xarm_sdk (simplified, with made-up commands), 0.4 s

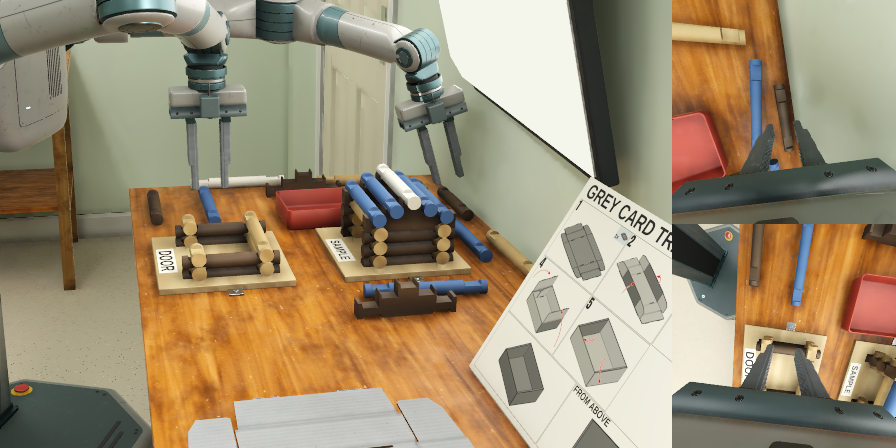R 459 -56 120, 1 0 -100, 92 39 1, 40. L 857 247 74, 27 11 -96, 88 36 30, 37. Base. Camera 956 -1640 620, -16 93 -33, 98 17 2
right.set_servo_cartesian([459.3, -55.9, 119.7, 179.6, 0.4, 113.0])
right.set_gripper_position(263)
left.set_servo_cartesian([857.2, 247.2, 73.9, 162.8, 0.1, 112.1])
left.set_gripper_position(246)
base.move(0.0, 0.0, 0.0)

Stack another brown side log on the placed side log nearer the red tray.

right.set_servo_cartesian([359.5, 2.7, 148.6, 180.0, 0.2, 113.0])
base.move(0.1, 0.0, 0.0)
